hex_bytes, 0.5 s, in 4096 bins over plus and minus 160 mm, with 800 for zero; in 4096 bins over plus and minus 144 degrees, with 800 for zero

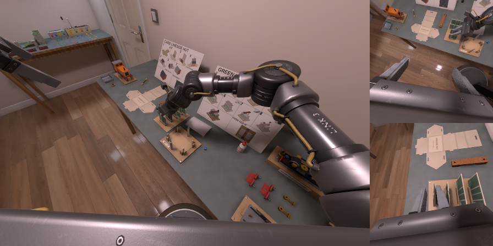R -127 464 483, -54 73 42, 61 0 79, 24. L -353 140 293, 8 86 51, 76 28 -58, 110. Base. Camera 581, 0 76 65, 100 0 0

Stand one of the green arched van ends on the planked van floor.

8488158547BE815841C85800800800800800800000800800800
